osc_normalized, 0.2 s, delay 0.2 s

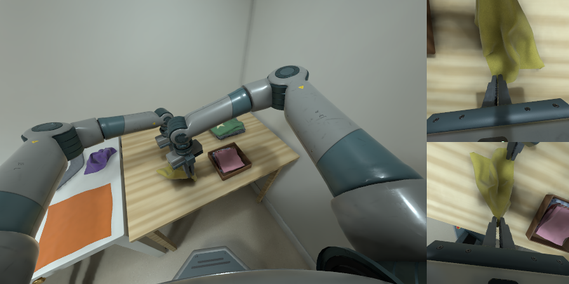R 477 58 104, 0 0 -100, 53 -85 0, 8. L 644 146 20, -10 -3 -99, -50 87 2, 4. Base. Camera 136 -8 664, 68 -8 -73, -11 -99 0

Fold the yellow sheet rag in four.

[0.000, 0.000, 0.000, 0.000, 0.000, 0.000, 0.91, 0.007, -0.018, -0.007, 0.000, 0.000, 0.000, 0.89, 0.000, 0.000, 0.000]
